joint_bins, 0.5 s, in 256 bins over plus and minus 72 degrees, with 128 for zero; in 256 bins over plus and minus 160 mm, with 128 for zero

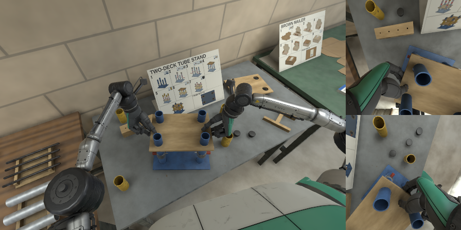R joints 91 80 -77 122 -79 81 -22, 442 -223 192, 31 74 -59, -31 -51 -80, 10, tips 15 39 124, 23 64 125, 6 63 125, -10 43 56, -22 42 51. L joints 99 4 -86 43 104 -103 72, 535 -27 192, -74 -39 -55, -45 -32 83, 9, tips 15 -40 124, 24 -64 125, 7 -63 124, -10 -43 56, -22 -42 51. Torso joints 213. Base. Camera 164 43 770, 56 -25 -79, -45 -89 -4

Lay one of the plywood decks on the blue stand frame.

118 128 121 127 118 115 125 0 128 128 128 128 128 128 128 128 128 128 128 128 128 128 128 121 128 122 127 127 137 125 0 128 128 128 128 128 128 128 128 128 128 128 128 128 128 128 128 128 128 128
